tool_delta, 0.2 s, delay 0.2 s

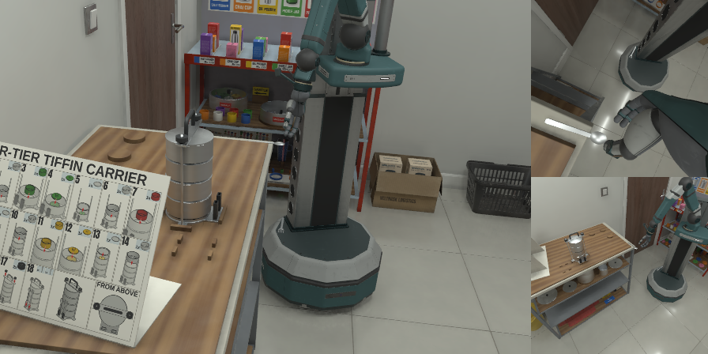R 115 683 1740, -32 65 -70, 23 76 61, 36, tips 15 21 124, 21 71 125, 4 73 125. Base. Camera 1620, 3 45 90, 100 -6 0

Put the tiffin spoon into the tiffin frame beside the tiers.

R502509500529504498498t500501501i500500501m500499500 B500500500
